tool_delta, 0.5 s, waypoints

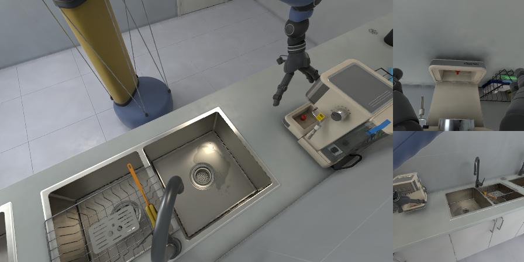R 446 587 514, 31 83 -46, 84 -2 54, 152, tips 0 -119 157, 15 118 160, -15 119 160. Camera 1485, 2 87 49, 100 -2 0

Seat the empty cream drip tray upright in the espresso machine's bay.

R504501460501501500500t500500501i500500500m500500500
